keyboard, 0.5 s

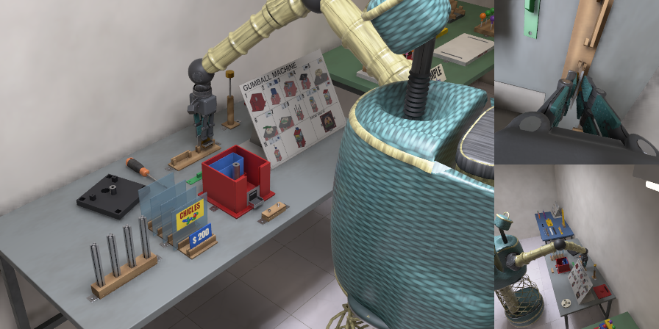R -150 1119 1891, 1 100 0, -71 0 70, 12. Base. Camera 1191, 0 55 83, 100 0 0

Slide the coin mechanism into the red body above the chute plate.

> r22 x12
